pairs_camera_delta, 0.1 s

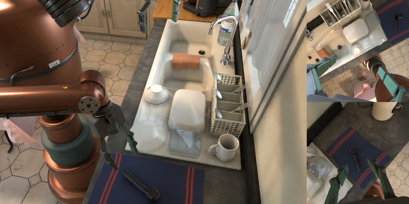R -97 176 763, 26 82 51, -71 52 -48, 73. L 23 -301 925, 0 69 73, -83 41 -38, 138. Camera 882, 0 -69 -73

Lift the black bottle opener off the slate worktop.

R: position x=+30 y=+46 z=+37 rotation rx=-3.5 ry=+0.8 rz=-4.2 | L: position x=+0 y=+0 z=+0
